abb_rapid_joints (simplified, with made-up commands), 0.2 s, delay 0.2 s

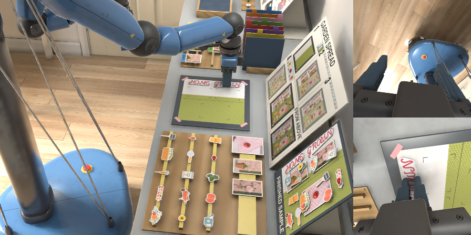R joints -20 38 49 0 -87 36, 613 -26 19, 0 0 -100, -28 -96 0, 12. L joints 19 -19 125 0 -107 -19, 300 290 38, 0 0 -100, 0 -100 0, 94. Torso joints 651. Base. Camera 168 -1175 953, 17 72 -67, 97 -23 0
T_ROB_R: MoveAbsJ [-19.6,37.8,48.8,0.0,-86.6,36.1], v10, fine, tool0;
T_ROB_R: g_MoveTo 11.8;
T_ROB_L: MoveAbsJ [18.7,-18.8,125.5,0.0,-106.6,-18.7], v10, fine, tool0;
T_ROB_L: g_MoveTo 94.0;
Set_torso [651.3];
Set_base [0.0,0.0,0.0];

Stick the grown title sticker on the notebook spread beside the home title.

T_ROB_R: MoveAbsJ [-19.6,37.1,51.5,0.0,-88.6,36.6], v60, fine, tool0;
T_ROB_L: MoveAbsJ [18.7,-18.8,125.5,0.0,-106.7,-18.7], v10, fine, tool0;
Set_base [-0.1,-0.1,0.0];
